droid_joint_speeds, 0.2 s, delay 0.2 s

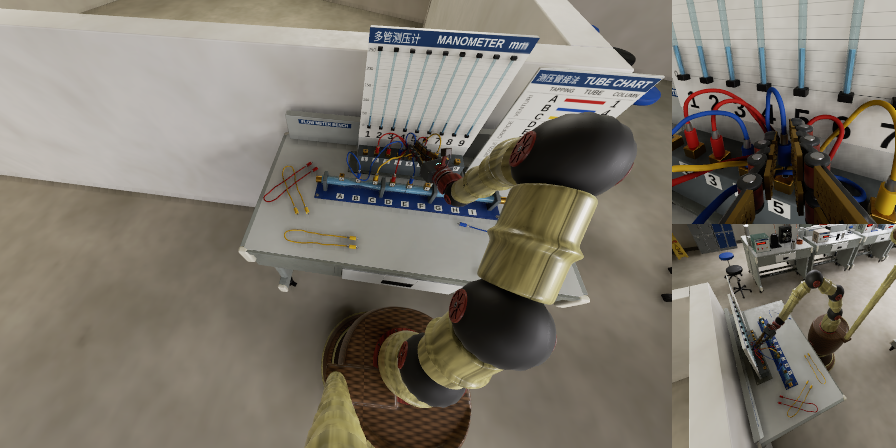R joints 17 18 29 106 134 58 19, 754 -41 146, 91 37 -19, 38 -93 2, 12. Torso joints 80. Base. Camera 43 196 755, 49 5 -87, 10 -100 0

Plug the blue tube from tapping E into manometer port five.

[-0.01, 0.05, 0.01, -0.05, 0.01, 0.00, -0.01, 1.00, 0.000, 0.000, 0.000, 0.00]
